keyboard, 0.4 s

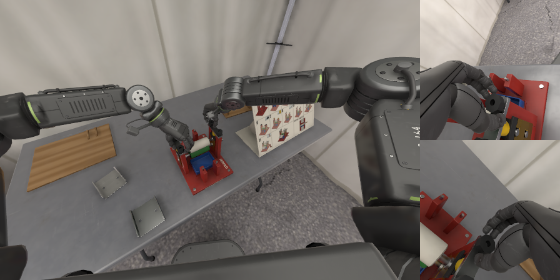R 6 404 431, 1 100 -1, -55 1 83, 31, tips 12 18 104, 20 61 106, 5 61 105, -8 33 55, -18 33 49. L -103 404 301, -2 100 0, -98 -2 21, 31, tips 12 -18 104, 20 -61 105, 5 -61 105, -8 -34 55, -17 -33 50. Base. Camera 1330, 0 77 64, 100 0 0

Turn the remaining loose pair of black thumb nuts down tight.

R> d1 r1 q25 L> a1 q37
